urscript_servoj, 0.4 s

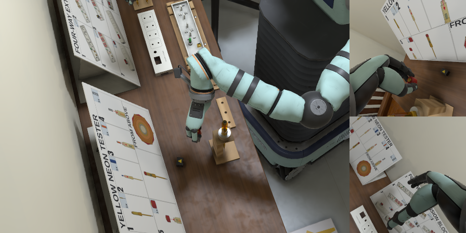R joints 122 74 -87 109 -119 89 -143, 518 -181 1167, 0 0 -100, 100 0 0, 81, tips 13 -10 103, 18 89 104, 3 90 105. L joints 79 35 -54 85 95 -143 143, 593 148 972, -7 9 -99, -78 -62 0, 11, tips 13 -28 104, 20 -51 105, 5 -51 104. Torso joints 232. Base. Camera 922 689 2380, -19 -39 -90, -82 56 -7
servoj([2.1378, 1.2920, -1.5199, 1.9030, -2.0700, 1.5544, -2.4902]) # right
rq_move(0) # right
set_thumb([0.013, -0.010, 0.103]) # right
set_index([0.018, 0.089, 0.104]) # right
set_middle([0.003, 0.090, 0.105]) # right
servoj([1.3718, 0.6143, -0.9416, 1.4875, 1.6494, -2.4998, 2.4969]) # left
rq_move(221) # left
set_thumb([0.013, -0.028, 0.104]) # left
set_index([0.020, -0.051, 0.105]) # left
set_middle([0.005, -0.051, 0.104]) # left
set_torso([0.232])
set_base([0.000, 0.000, 0.0000])

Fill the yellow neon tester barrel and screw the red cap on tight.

servoj([2.1365, 1.2907, -1.5206, 1.9025, -2.0711, 1.5535, -2.4893]) # right
servoj([1.5407, 0.8297, -1.0952, 1.7377, 1.8818, -2.4551, 2.3697]) # left
rq_move(255) # left
set_thumb([0.014, -0.037, 0.101]) # left
set_index([0.019, -0.047, 0.104]) # left
set_middle([0.005, -0.047, 0.103]) # left
set_base([0.000, 0.000, 0.0004])
